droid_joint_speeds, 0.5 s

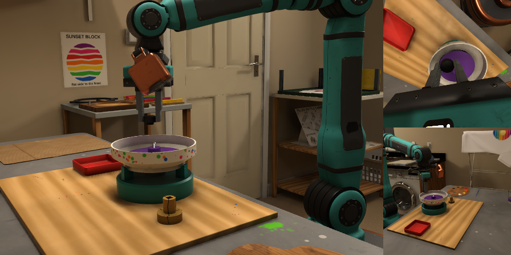R joints 39 -4 107 0 77 -65, 488 -342 176, 0 -1 -100, -44 90 -1, 31. Camera 1222 253 316, -83 -54 -18, -54 84 -2

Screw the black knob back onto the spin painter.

[-0.15, 0.03, 0.00, 0.01, -0.03, -0.54, 0.77]
